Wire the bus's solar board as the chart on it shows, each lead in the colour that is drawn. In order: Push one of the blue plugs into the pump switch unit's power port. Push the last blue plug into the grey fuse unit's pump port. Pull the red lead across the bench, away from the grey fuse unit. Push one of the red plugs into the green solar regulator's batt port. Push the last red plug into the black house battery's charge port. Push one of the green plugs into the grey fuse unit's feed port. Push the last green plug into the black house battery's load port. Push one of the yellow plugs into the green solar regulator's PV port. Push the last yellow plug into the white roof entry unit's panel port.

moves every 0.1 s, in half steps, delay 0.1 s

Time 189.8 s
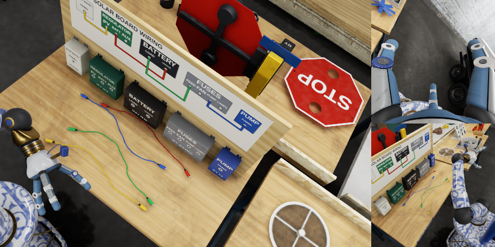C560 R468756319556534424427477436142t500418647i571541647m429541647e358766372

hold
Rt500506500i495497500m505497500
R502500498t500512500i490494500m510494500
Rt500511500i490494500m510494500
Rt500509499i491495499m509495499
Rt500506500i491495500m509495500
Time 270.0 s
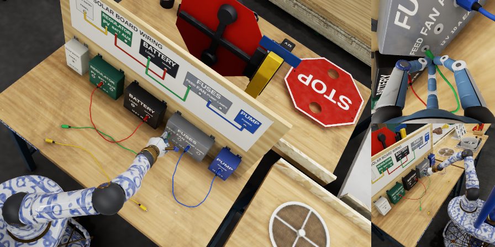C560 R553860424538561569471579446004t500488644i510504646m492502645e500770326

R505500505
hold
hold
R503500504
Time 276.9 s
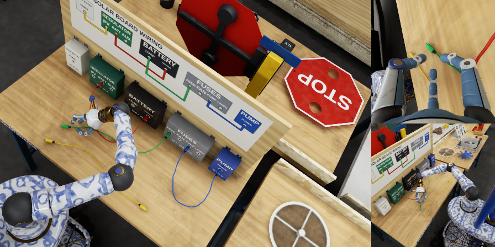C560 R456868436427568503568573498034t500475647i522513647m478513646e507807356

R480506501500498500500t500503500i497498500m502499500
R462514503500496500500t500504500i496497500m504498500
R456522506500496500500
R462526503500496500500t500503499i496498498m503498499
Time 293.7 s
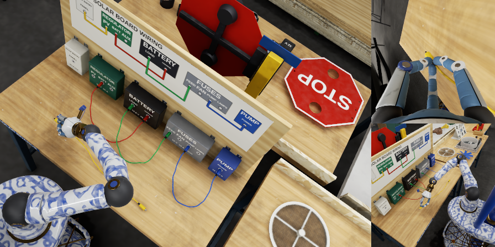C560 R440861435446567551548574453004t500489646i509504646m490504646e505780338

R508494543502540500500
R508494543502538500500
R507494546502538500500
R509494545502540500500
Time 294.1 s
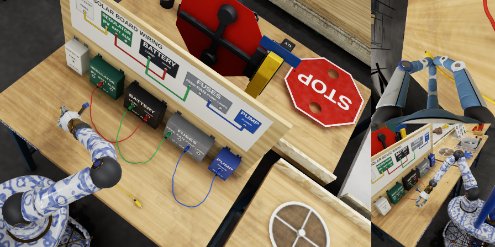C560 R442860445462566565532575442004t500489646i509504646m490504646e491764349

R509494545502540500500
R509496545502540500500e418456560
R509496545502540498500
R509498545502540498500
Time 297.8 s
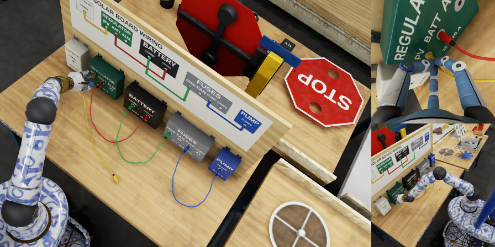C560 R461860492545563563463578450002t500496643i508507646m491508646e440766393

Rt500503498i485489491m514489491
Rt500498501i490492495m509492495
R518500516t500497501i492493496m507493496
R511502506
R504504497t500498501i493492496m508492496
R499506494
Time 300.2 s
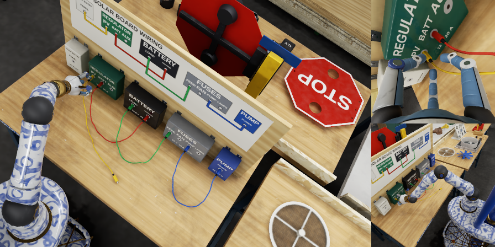C560 R459858483549562562461579452034t500475647i522512647m478513646e437759388

R509490434498538500500
R513492434498540500500
R515494435498540502500
R517496437498540502500
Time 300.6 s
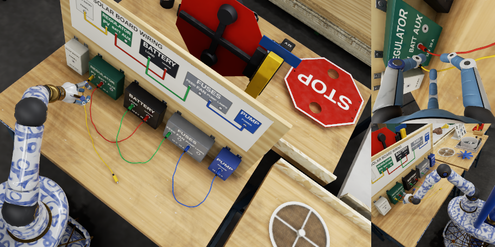C560 R462856468563562547450578463034t500475647i522513647m478513646e434756385

R519498437498540500500
R521498436498540500500
R521498436498540502500
R523500436498540502500
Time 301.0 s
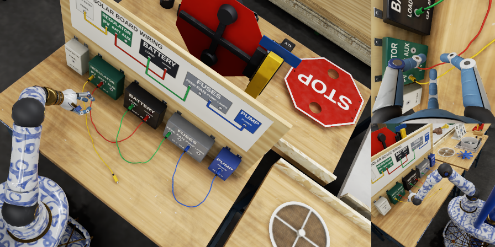C560 R466855454572563527440577479034t500475647i522513647m478513646e434755384

R525502438498540502500
R525502438498540502500
R525502438498540502500
R526502440498540502500
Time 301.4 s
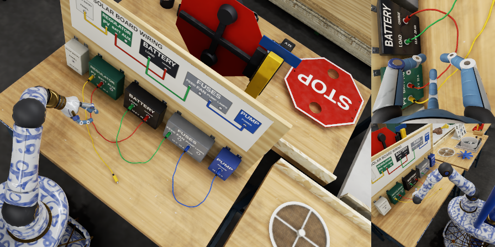C560 R471856440576565505435576496034t500475647i522513647m478513646e435754383

R528504439498540502500
R530504439500540502500
R530504439500538500500
R528506439500538500500
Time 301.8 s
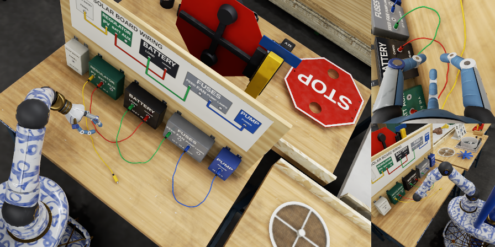C560 R477856427573566484436575515034t500475647i522513647m478513646e438754383

R528508441500538502500
R530508441500540502500
R532510439500540502500
R530512441500538502500
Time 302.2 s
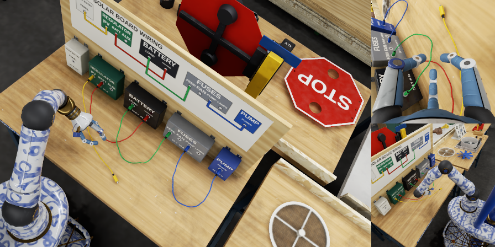C560 R483858413565567464442575533034t500475647i522513647m478513646e443755383

R530512441500538502500
R532514441500538502500
R530520445500536502500
R529522449500534502500
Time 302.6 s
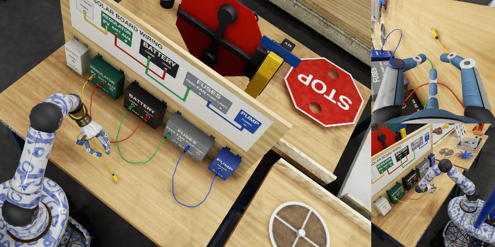C560 R490861400552568448452574548034t500475647i522513647m478513646e449756382

R524526458500528502500
R518526469500520500500
R510518484
hold
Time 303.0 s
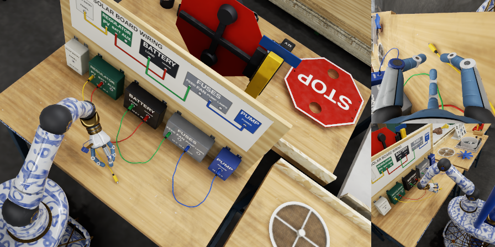C560 R494867392541568439462574556034t500475647i522513647m478513646e454759383

hold
hold
R510510484500502500500t500504500i496498500m504497500
R520522469
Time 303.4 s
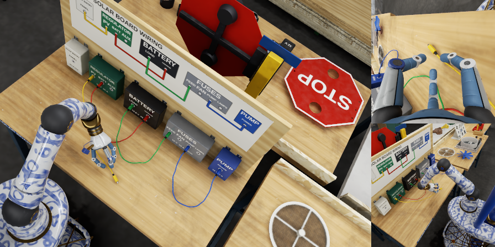C560 R495868391541568439462573556033t500476647i521512647m479513646e455760383

R525530464502504502500t500502500i498499500m501499500
R522532469t500504499i495497498m504498498
R513532480500502500500t500501500i499499500m501499500
R505528491t500503499i496498498m504498499
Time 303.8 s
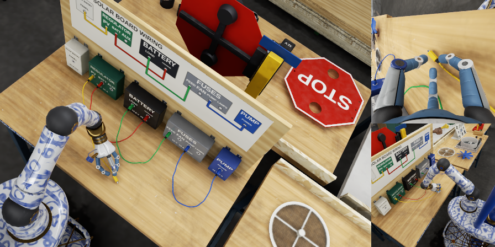C560 R499875384539568438463573558024t500480646i517510646m482510646e458762384

R502520498t500501501i499500501m500500501
R500516500t500504501i497498501m503498501
R500514500
R502514498t500505500i497500501m503501501
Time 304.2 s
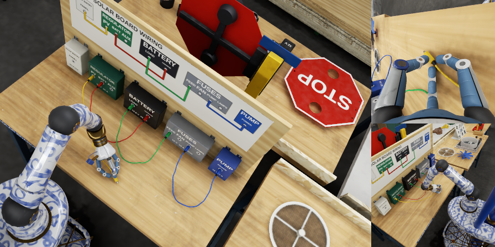C560 R499878385539568438463573557015t500483647i514504646m485504645e459765386

R504512497t500506499i496502501m504503501
Rt500501499i496503501m504503501
R502510498i496503501
R502508498i495503501m504503501
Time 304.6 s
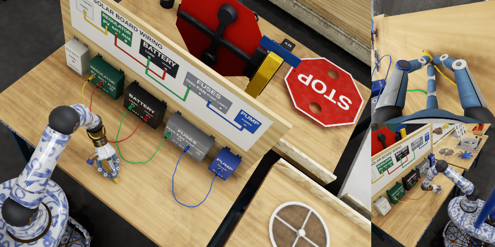C560 R499879385539568438464573557010t500483647i511501645m488501645e459765386

R502500498i496503502m500506502
R500486500t500501500i499505501
R494462511t500504499i496501498m505502499
R487446522t500507497i492497495m509497496
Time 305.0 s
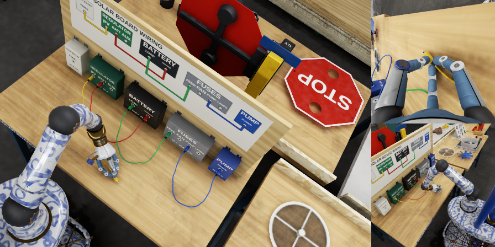C560 R499875385539568438463573558009t500485647i509504647m488506647e458763385

R488460518t500506497m509496495
Rt500505498i491497496m509496496
hold
hold
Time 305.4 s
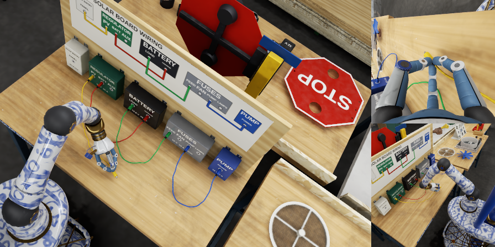C560 R498870388539568438463573558004t500489645i508502646m490504646e456760383

R486490518500490500500
R471478539500478500500
R455476555500470498500
R449478564498466498500e462492505
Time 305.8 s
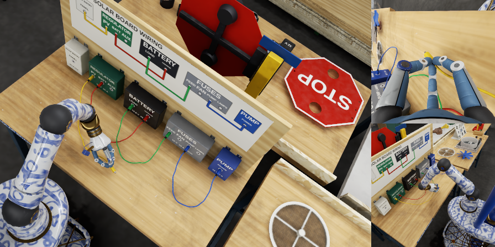C560 R492866395547568444456573552004t500489645i508502646m490504646e451758383

R443482569498464498500
R443486569498462498500
R443488569500462498500
R443490569500462498500
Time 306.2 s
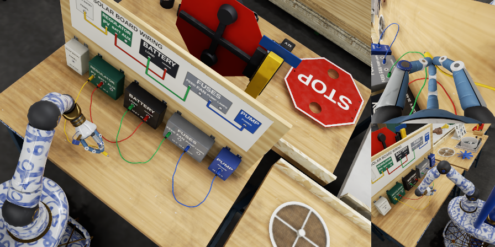C560 R480863410562567459444574537004t500489645i508502646m490504646e442757385

R443492569500462498500
R443492569500462498500
R443492569500464500500
R443494569500464500500
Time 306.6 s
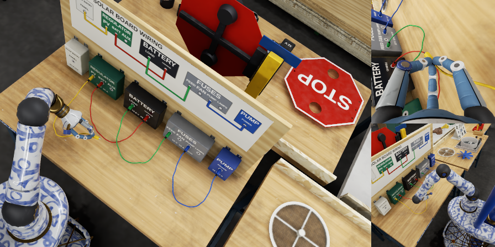C560 R468861425571566477437575520004t500489645i508502646m490504646e434758387

R446494571500462498500
R446496571500462498500
R448496572500462498500
R450496572502462498500
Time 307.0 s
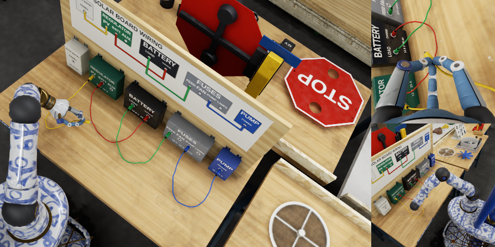C560 R456860441576565497435576502004t500489645i508502646m490504646e428761390

R450496572502462498500
R450496572502460498500
R450498572500460498500
R452498574500462500500
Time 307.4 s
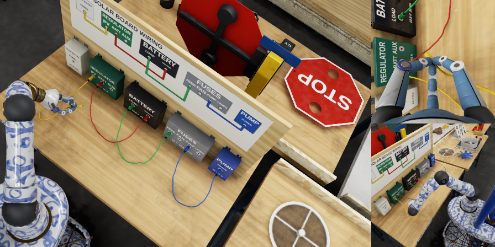C560 R445860457575564519438577484004t500489645i508502646m490504646e423763392

R454498575502462500500
R458498575502462500500
R461498576502462498500
R463500578502462498500
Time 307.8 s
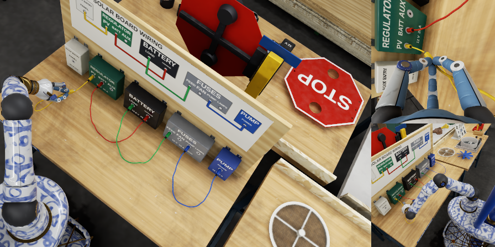C560 R435859474567563539446577468004t500489645i508502646m490504646e421767394

R467500582502460500500
R474502583502460500500
R485502579502464500500
R495502574502468500500
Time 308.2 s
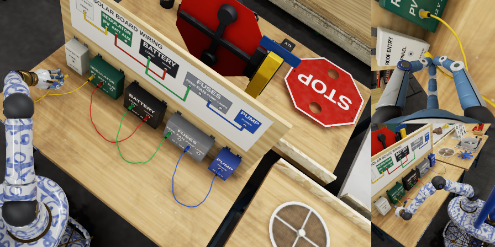C560 R429860492555562556457578455004t500489645i508502646m490504646e421772397

R507502562502476500500
R515502546502486500500
R512502525502494502500
hold
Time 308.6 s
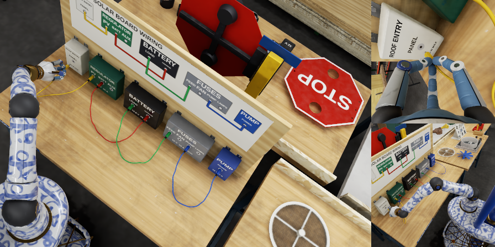C560 R430860502548562562463579451004t500489645i508502646m490504646e424776400

R502498500
Rt500503499
R502500502
R505502507504500497500
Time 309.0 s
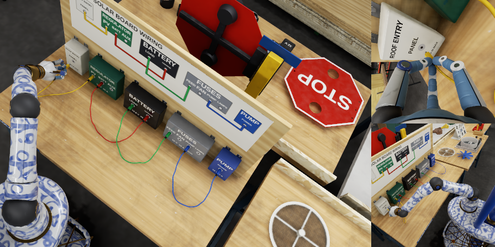C560 R430860503547562563462579451004t500489645i508502646m490504646e424776400

R508502511505498495500m509496495
R510504513507498495500t500503498
R510504513
R510502513504500497500i491497496
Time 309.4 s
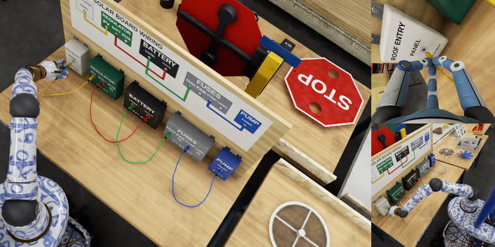C560 R432861505549558566465582454004t500490645i508502646m490504646e424778401

R510500511
R510498511
R508500511
R507500507
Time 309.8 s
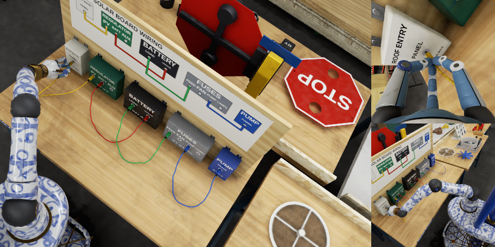C560 R433861507549557566466582455003t500490644i508502646m490504646e424780402

hold
hold
hold
hold
R509500509t500504499i489496494m511495495
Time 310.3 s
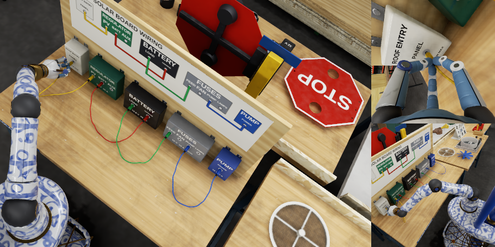C560 R433861507549557566466582454003t500491644i508502646m490504646e424780402

R514500512t500508496i483492489m517492490
R518500516t500510495i481491487m520491488
R521498519
R526496523i480489487
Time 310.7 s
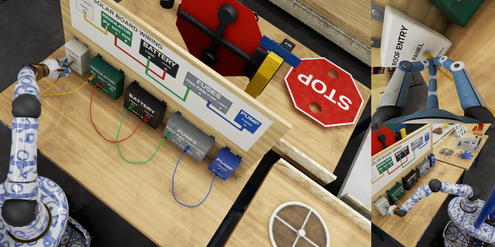C560 R434861508549557566466582454001t500494643i508504646m490505646e425781402

R528496524m519488487
R523498521
hold
hold
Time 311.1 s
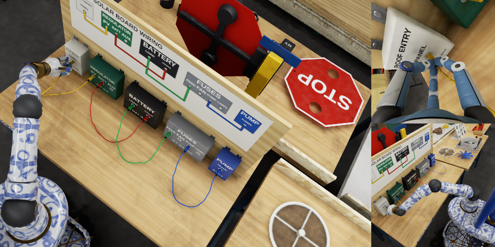C560 R435860510548558566465582454001t500496642i508506647m490507646e426781403

hold
R513502508t500503498i482488488m518488489
R506504501t500501500i485490491m515490492
R501504496t500499501i488492493m512492494
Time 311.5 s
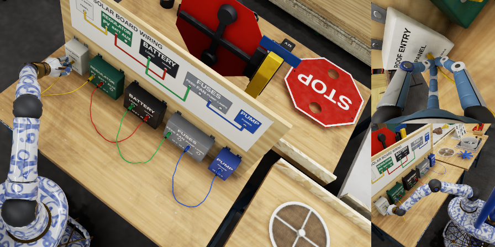C560 R435860509548557566465582454001t500495643i508505646m490506646e425781403

R499504492t500499501i490494495m511494495
R499502494t500499500i491495495m510495495
Ri491497496m509496496
Ri492497496m509497496
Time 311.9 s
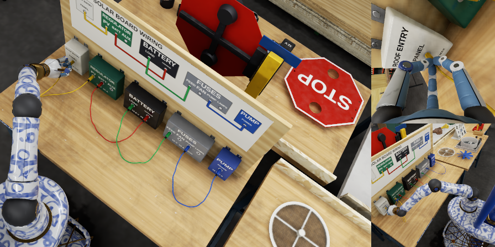C560 R435861509549557566466582455002t500492644i508502647m490504647e425780402

R502500498t500500501i492498496m508498496
Rt500499501i494499497m507498497
hold
Rt500496501i498502498m503501498
R500500498t500489501i507507499m495506499
Rt500485502i513510500m490509500
Ri513510501m489509500
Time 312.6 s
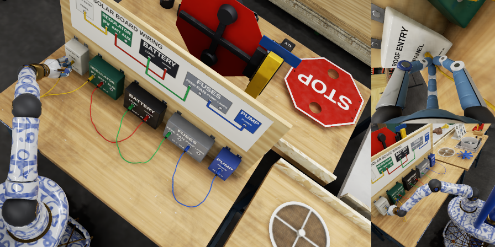C560 R435861508549557566466582455011t500484646i510505646m487506646e424780402

Ri509506501m492505501
hold
Rt500499500
R497496496t500498500i502501500m498501500
